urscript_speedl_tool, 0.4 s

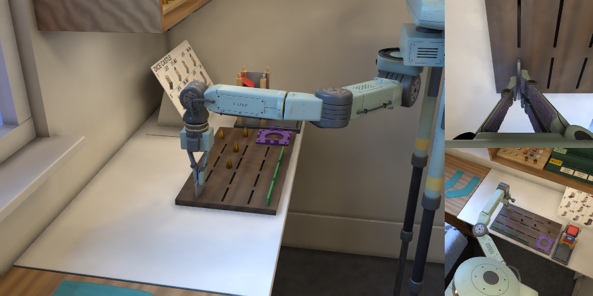R -85 699 1289, 0 100 0, 97 0 -24, 4. Base. Camera 770, -1 43 90, 100 3 0

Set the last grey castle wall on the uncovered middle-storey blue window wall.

speedl(in_tool([0.019, 0.001, -0.132, 0.01, -0.02, 0.06]), a=5)
rq_move(255)
set_base([0.000, 0.000, 0.000])
